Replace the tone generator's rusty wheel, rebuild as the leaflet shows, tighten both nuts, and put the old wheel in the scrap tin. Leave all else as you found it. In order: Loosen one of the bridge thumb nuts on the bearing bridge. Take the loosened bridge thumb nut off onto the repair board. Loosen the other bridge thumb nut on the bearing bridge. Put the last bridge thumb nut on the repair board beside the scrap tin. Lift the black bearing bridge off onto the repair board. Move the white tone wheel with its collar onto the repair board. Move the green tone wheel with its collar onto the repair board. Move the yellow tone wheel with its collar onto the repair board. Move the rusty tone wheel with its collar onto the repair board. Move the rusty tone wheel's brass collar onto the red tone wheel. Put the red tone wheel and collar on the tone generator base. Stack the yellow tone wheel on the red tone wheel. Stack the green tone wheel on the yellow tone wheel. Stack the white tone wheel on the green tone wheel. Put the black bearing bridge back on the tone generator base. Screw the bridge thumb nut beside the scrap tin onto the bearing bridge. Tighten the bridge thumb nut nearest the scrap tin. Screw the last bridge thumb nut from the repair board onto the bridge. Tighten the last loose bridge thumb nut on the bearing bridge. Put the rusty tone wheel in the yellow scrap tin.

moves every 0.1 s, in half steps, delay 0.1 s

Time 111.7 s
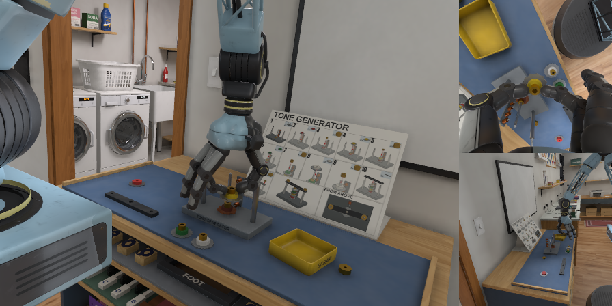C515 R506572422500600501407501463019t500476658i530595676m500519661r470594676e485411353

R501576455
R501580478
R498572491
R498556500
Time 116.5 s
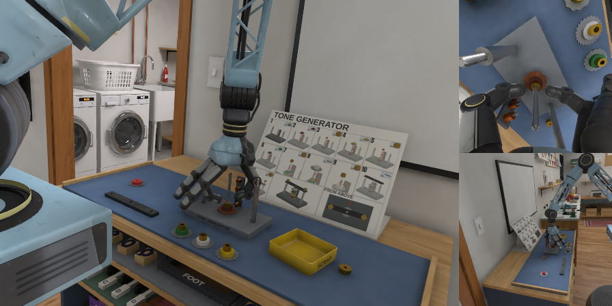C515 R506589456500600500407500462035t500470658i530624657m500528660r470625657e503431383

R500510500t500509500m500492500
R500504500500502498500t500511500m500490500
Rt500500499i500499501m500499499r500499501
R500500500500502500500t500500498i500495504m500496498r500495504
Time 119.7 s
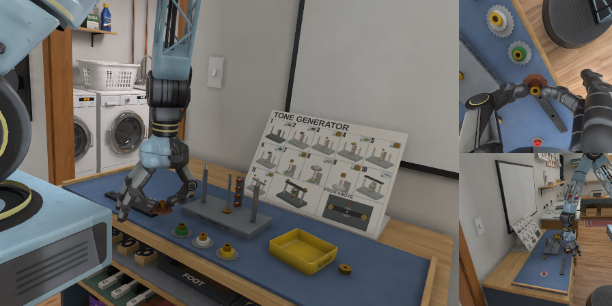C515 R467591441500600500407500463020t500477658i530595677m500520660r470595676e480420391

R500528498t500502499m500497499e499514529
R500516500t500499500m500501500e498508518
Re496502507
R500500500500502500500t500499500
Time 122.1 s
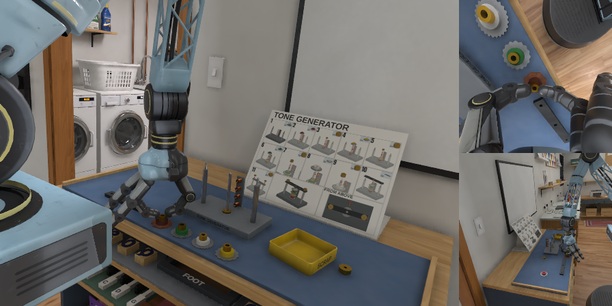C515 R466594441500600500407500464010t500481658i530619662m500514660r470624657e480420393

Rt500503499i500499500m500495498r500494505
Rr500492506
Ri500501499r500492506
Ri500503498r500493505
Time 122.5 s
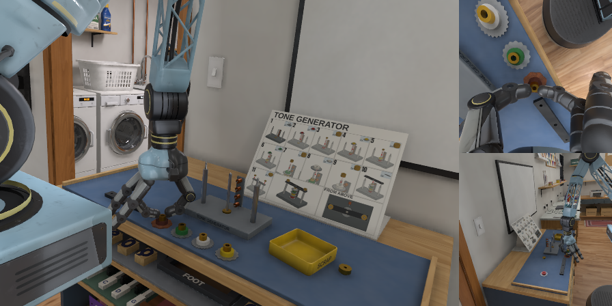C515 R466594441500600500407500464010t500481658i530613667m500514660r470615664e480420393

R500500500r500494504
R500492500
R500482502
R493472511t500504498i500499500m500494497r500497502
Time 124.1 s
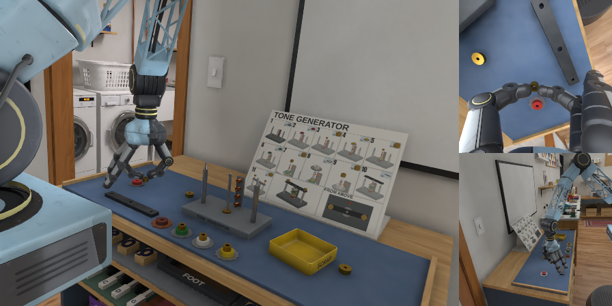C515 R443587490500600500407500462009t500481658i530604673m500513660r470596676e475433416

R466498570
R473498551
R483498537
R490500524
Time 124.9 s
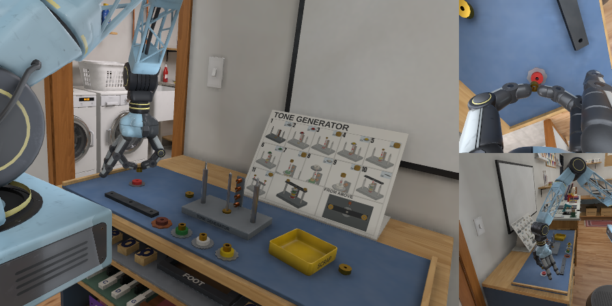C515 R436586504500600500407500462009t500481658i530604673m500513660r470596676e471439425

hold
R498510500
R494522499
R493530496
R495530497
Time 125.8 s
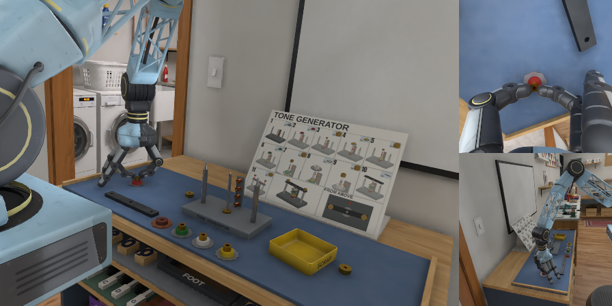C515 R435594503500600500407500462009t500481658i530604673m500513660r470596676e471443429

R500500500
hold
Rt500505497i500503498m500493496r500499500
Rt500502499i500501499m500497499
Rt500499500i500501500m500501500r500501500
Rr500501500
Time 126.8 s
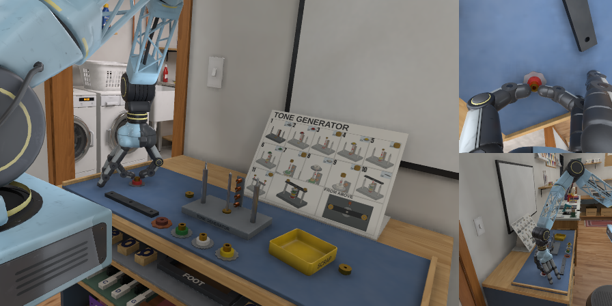C515 R435594503500600500407500462014t500479658i530608671m500516660r470600674e471443429

Rt500495500i500508494m500507500r500516489
Rt500498500i500505496r500512491
Ri500505496r500508494
Ri500505496r500505496
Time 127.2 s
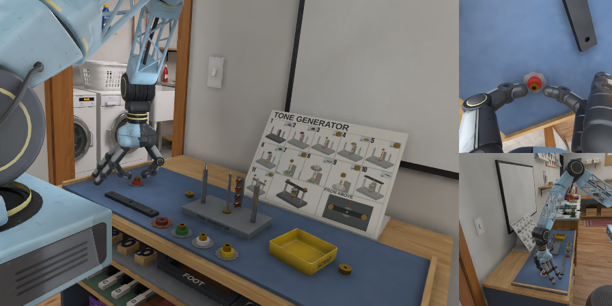C515 R435594503500600500407500462027t500474658i530616665m500524660r470621660e471443429

R500502498i500505496
R502508499500498500500t500497500i500505496m500504500
R502514500t500502500i500505495m500498500
R502514500t500506500i500504496m500495500
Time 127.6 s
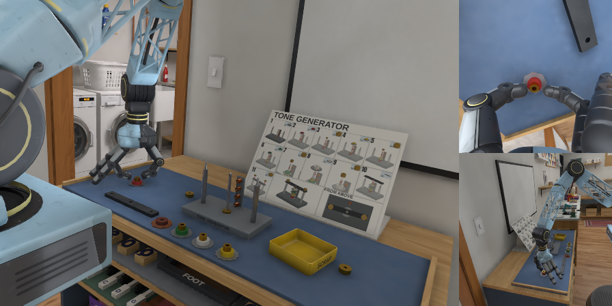C515 R435595503500600500408500462029t500473658i530621660m500525660r470624658e471444429

R500510500t500506500
R500506498500502500500m500495500r500501499
R500502500500504500500t500499499m500498499
Rt500502498i500502498m500495498r500499501
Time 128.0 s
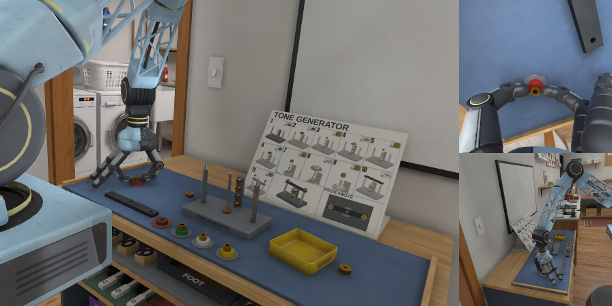C515 R435597503500600500407500462021t500476659i530620661m500521660r470624658e471445430

Rt500504497i500498501m500492496r500495504
Rt500505497i500494504m500491496r500491507
Rt500506497i500494505r500492506
Ri500496503r500492506
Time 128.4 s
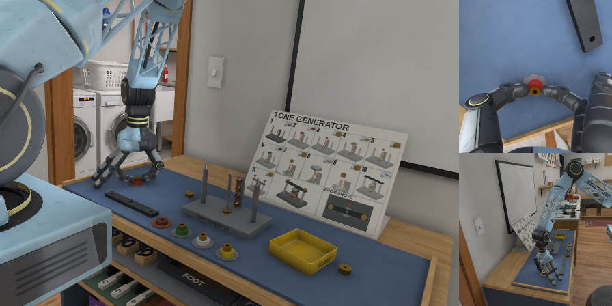C515 R435597503500600500407500463021t500476658i530612667m500521660r470617663e470445430

R502490499i500498501r500492505
R502478499i500497502r500492505
R502456499i500497502r500492505
R505436495i500496503r500492505
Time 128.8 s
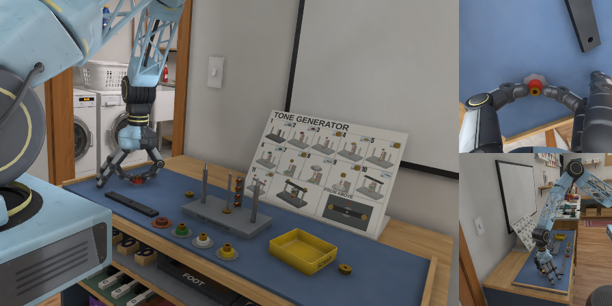C515 R436594503500600500407500463021t500476658i530609670m500521660r470607670e471442427

R518418486i500497502r500492505
R535412476i500499500r500494503
R550420465i500502499e528454431
R564436456i500499500r500498501
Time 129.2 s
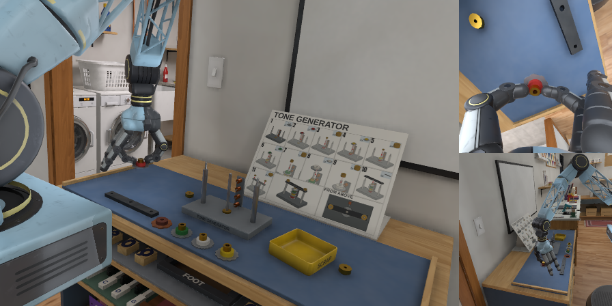C515 R441576499500600501407501463021t500476658i530605672m500521660r470598675e474431414

R576454451i500497502r500497501
R581464446
R582472444
R584476443
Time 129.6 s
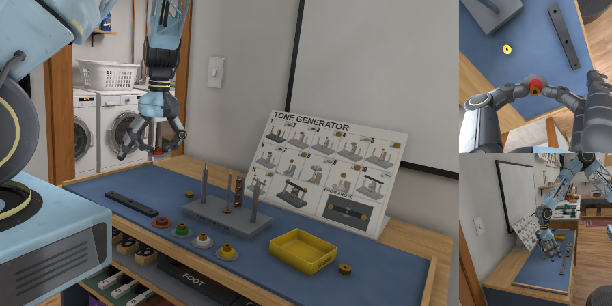C515 R457566488500600501407501463021t500476658i530604673m500521660r470595676e480423399

R586478443498498500500i500501499
R584476445
R584476445
R584476443i500498501
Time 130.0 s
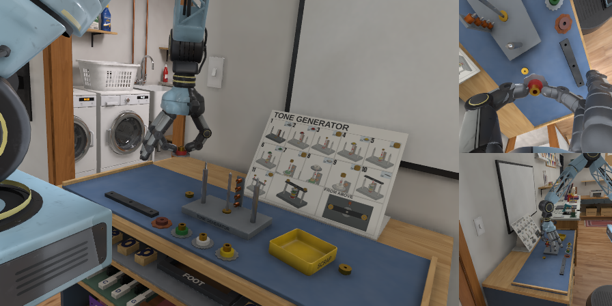C515 R476561476500600501408501462021t500476658i530604672m500521660r470595676e483418384

R584478443
R583478447i500496502
R574480450
R564484458
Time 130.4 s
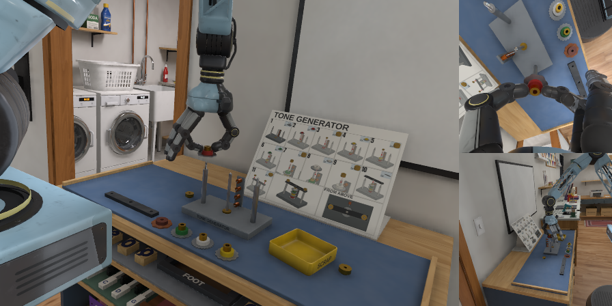C515 R494556464500600501408500462021t500476658i530601674m500521660r470595676e486415372

R552498464i500497501
R544514472
R529526483i500497501
R515528491i500497501e524514504
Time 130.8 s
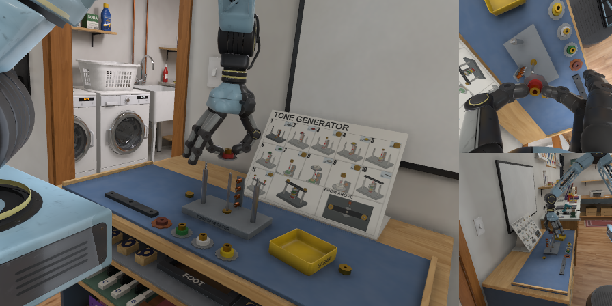C515 R505557457500600501407500462021t500476658i530598675m500521660r470595676e489416368

R503522497e517512504
R500514498e507506504
Re501502504
hold
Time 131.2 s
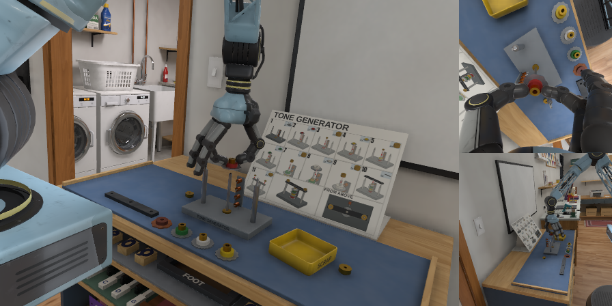C515 R506561456500600500407500462021t500476658i530595676m500521660r470595676e491417369

hold
hold
R500510500
R500520500
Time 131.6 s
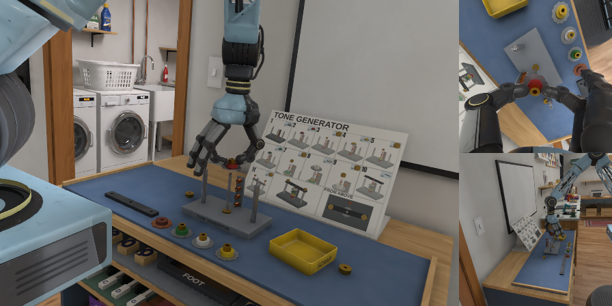C515 R506562456501600500407501462021t500476658i530595676m500521660r470595676e492418369

R500530500
R500538500
R500552500
R500566500
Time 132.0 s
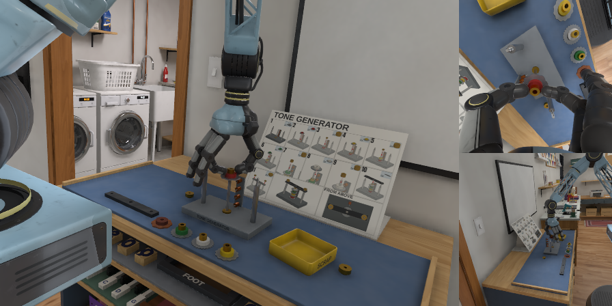C515 R506571456500600500407500462021t500476658i530595676m500521660r470595676e496421373

R500574500
R500574500
R500560500
R500542500t500504498m500493498
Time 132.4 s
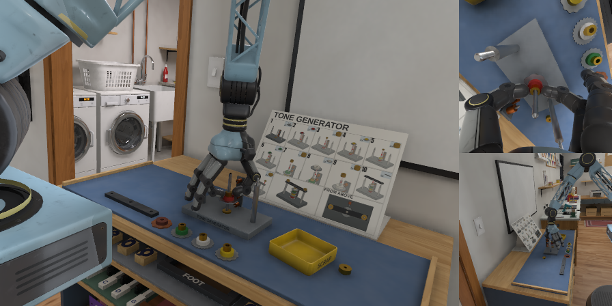C515 R506587456500600500407500462021t500476658i530595676m500521660r470595676e501429382

R500524500t500501499m500498499
R500514500t500499500m500501500
Rt500498500
R500500498500502500500m500502500
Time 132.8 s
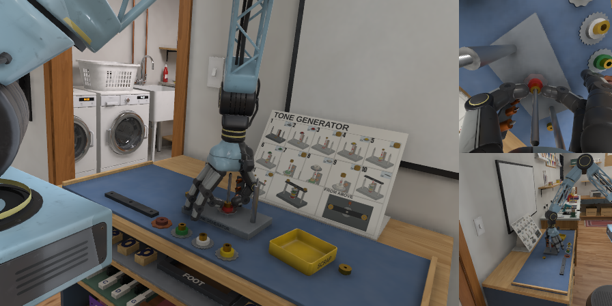C515 R506590457500600500407500462021t500476658i530595676m500521660r470596676e503431384

Rt500498500m500502500
Rt500496500m500504500
Rt500495500i500510495m500506500r500508496
Ri500519489r500514492
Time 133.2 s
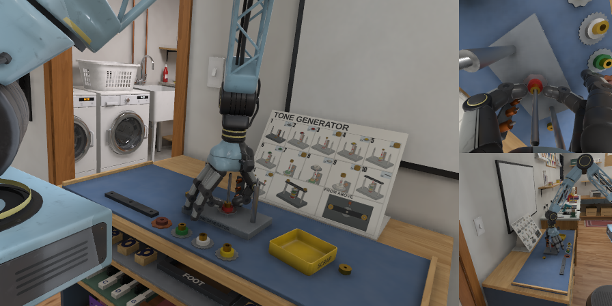C515 R506590456500600500407500463029t500473658i530597675m500525660r470597675e503431384

Ri500520488r500523486
R500498502i500518488m500501500r500520487
R500488500i500511492r500513490
R500472500i500507494r500506495
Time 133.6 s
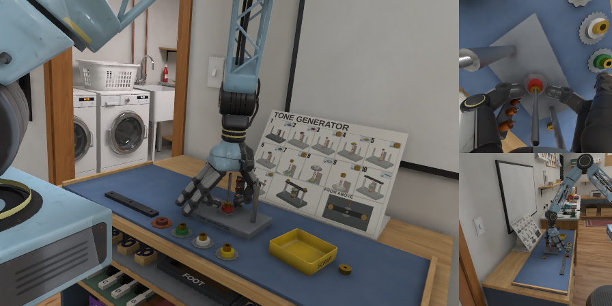C515 R506589457500600500407500463034t500470658i530622660m500528660r470621660e502430383

R500448500r500504496
R500428498i500504496
R499414496
R499410487r500503497
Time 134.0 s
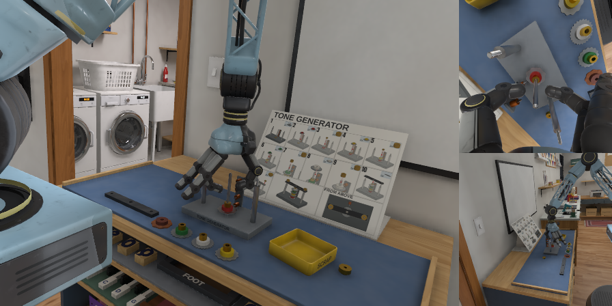C515 R506575456501600501407501463034t500470658i530621660m500528660r470621660e496423375

R500420467
R501438445r500503497
R502472426
R501506414
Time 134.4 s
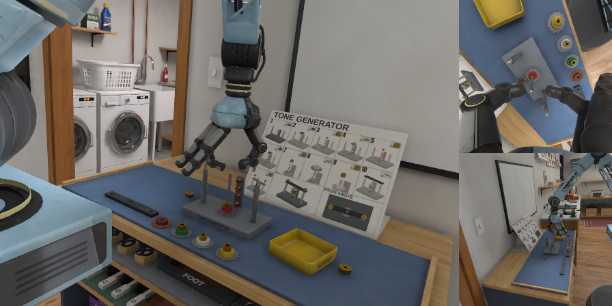C515 R506562445501600501407501463034t500470658i530621660m500528660r470620661e487413362

R502530408r500503497
R503542406
R503550406r500503497
R501556412r500503497
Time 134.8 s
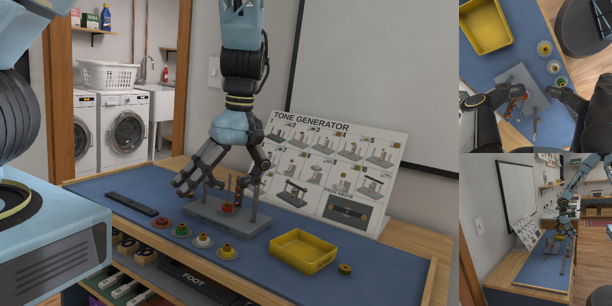C515 R507570425500600501407501463034t500470658i530621660m500528660r470618662e485411355

R500564432r500506494
R501566455r500507494
R500556475
R499540489r500505496
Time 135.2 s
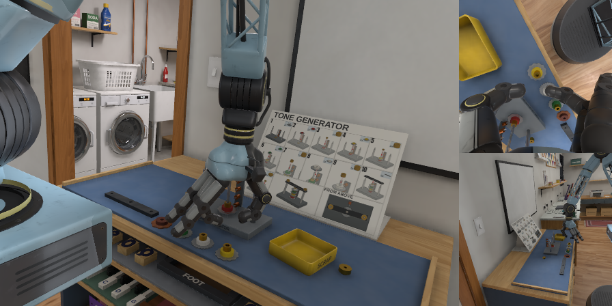C515 R507584414500600501407500463034t500470658i530621660m500528660r470622659e491415356

R499524496r500502498
R500514500r500501499
hold
R500500500500498500500
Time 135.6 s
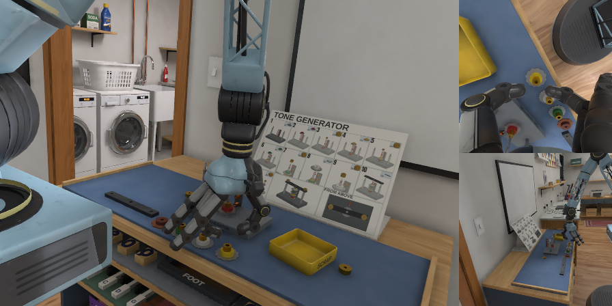C515 R507588413500600500407500463034t500470658i530621660m500528660r470624657e493417359

hold
hold
R498508500
R498516500
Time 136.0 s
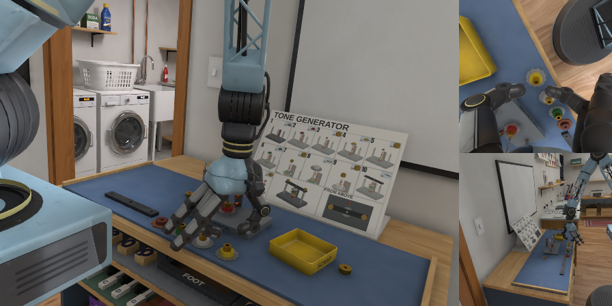C515 R507588413500600500407500462034t500470658i530621660m500528660r470624657e494417359

R500526500
R500534500
R500532500
R500524500t500502500i500504497m500498500
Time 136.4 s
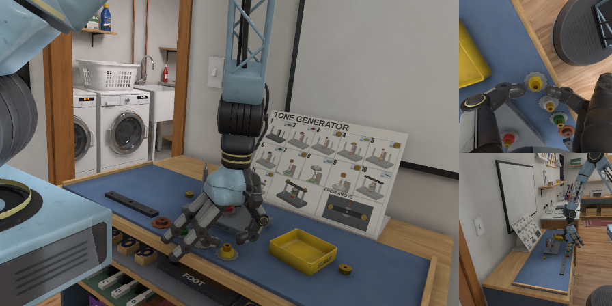C515 R507595413500600500407500462034t500470658i530621660m500528660r470624657e498420365

R499514498t500505500m500495500
R500508500t500509500m500491500
R500504500500502500500t500511500m500490500
R500500500500504500500t500500499i500499500m500498499r500499501
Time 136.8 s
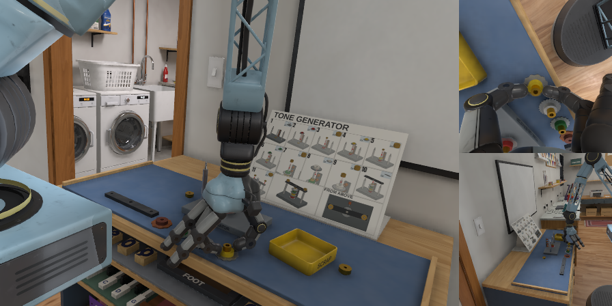C515 R507597413500600500407500463021t500477658i530624657m500521661r470624657e499422367

Rt500500498i500495504m500497497r500496503
Ri500493506r500495505
Rt500502499m500496499r500494505
R500500500t500503499i500492506m500495499r500492506
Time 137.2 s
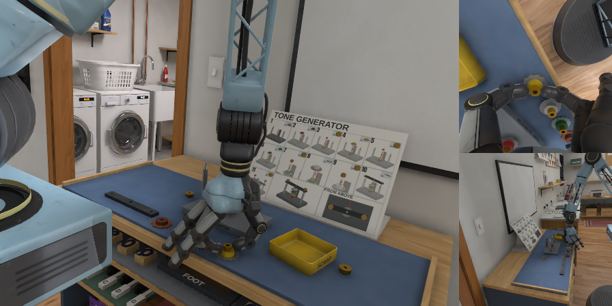C515 R507597413500600500407500464020t500476657i530618662m500520659r470620661e498422367

R500498500i500492506m500494498r500492506
R500490500t500505499i500492505m500493498r500492506
R500478500i500492505m500492497r500492505
R499454504t500506498i500492505r500493505
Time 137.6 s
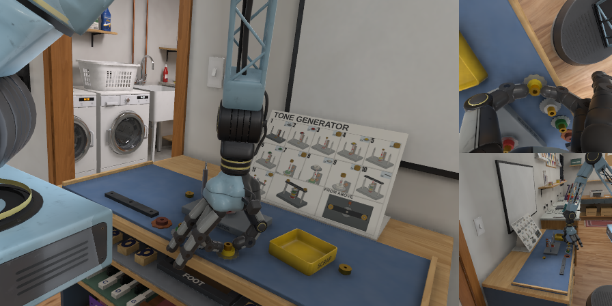C515 R507595413500600500407500464020t500476658i530608669m500519660r470609669e497420365

R500434510t500507497i500492505m500491496r500494504
R500420525i500492505r500494503
R498414543i500494503r500498501
R499420564r500498501
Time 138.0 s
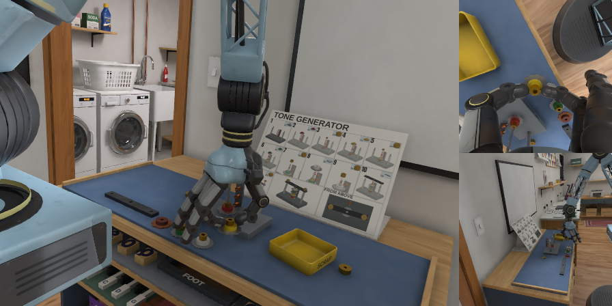C515 R507578418501600500407501464020t500477658i530599675m500519660r470602673e488413356

R499430578500498500500i500498501r500496502
R500444591i500497501r500496502
R499452595
R497460594500498502500r500498501
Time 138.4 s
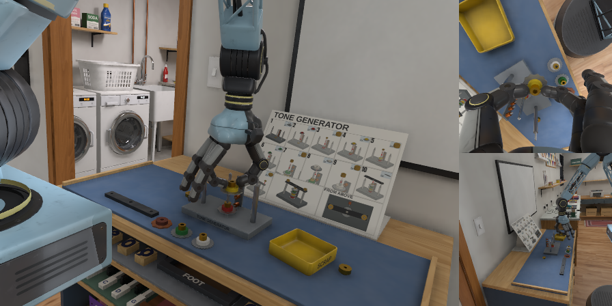C515 R507565437501600500407501463020t500477658i530595676m500519660r470599675e486412359

R499464586
R499472570
R499480553
R499498537
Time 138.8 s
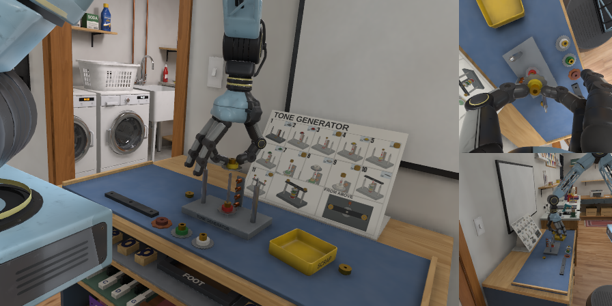C515 R506558453500600499407500462020t500477658i530595676m500519660r470598675e488415366

R500514525
R501516513
R499512504
hold
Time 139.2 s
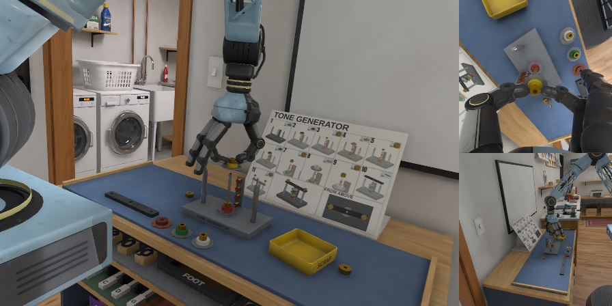C515 R506561456500600500407500462020t500477658i530595676m500519660r470598675e491417369

hold
hold
R500508500
R500518502
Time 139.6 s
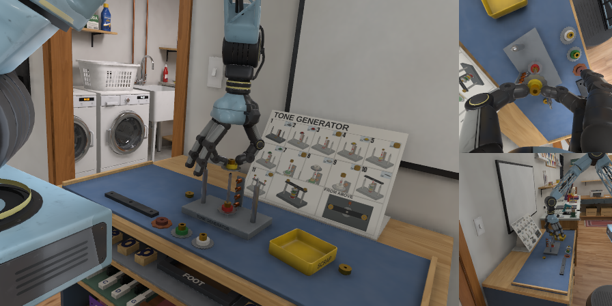C515 R506562456500600500407500462020t500477658i530595676m500519660r470598675e491417370

R500526500
R500532500
R500542500
R500552500
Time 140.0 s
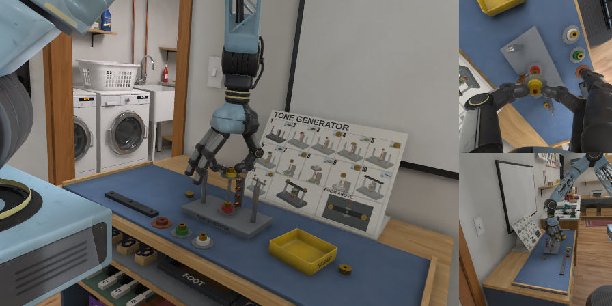C515 R506570456500600500407500462020t500477658i530595676m500520660r470598675e495421373

R500558500e527528525
R500558500e526528527
R500548500e517522523
R500532500t500505498m500493497r500499500e510516517
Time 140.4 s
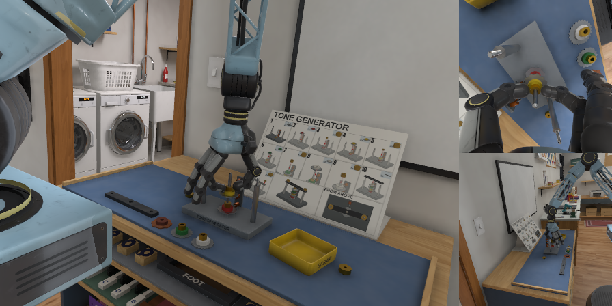C515 R506582456500600500407500462020t500477658i530595676m500520660r470598675e500427379

R500520500t500501499m500497499
R500512500t500499500m500501500r500501500
Rr500501500
R500500500500502498500t500498500
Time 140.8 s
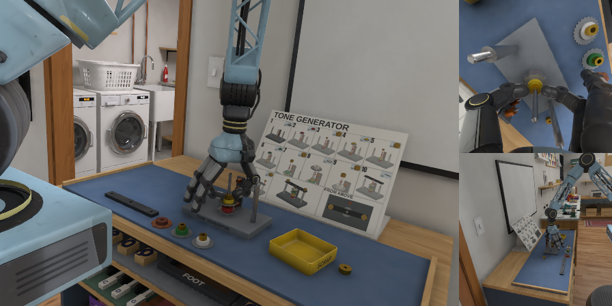C515 R506585456500600500407500462020t500476658i530595676m500520660r470598675e501428381

Rt500498500i500504498m500503500r500503498
R500500500500502500500t500495500i500511494m500506500r500510494
Rt500495500i500519489m500507500r500515491
Ri500520488r500516489
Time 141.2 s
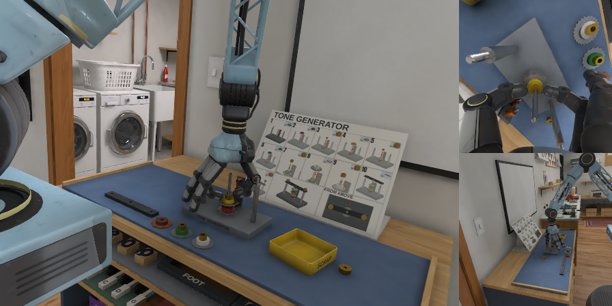C515 R506585456500600500407500464030t500472658i530605671m500525660r470607670e500428381

Ri500517489r500515489
R498498500i500510492r500511491
R500490500i500505495r500507494
R500476500i500505496r500504497
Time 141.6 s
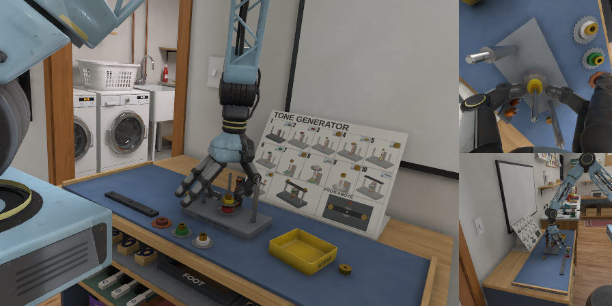C515 R506584456500600500407500463034t500470658i530620662m500528661r470622659e500427380

R500456500i500503497
R499438498i500503497
R497426497i500505496
R490422491i500503497
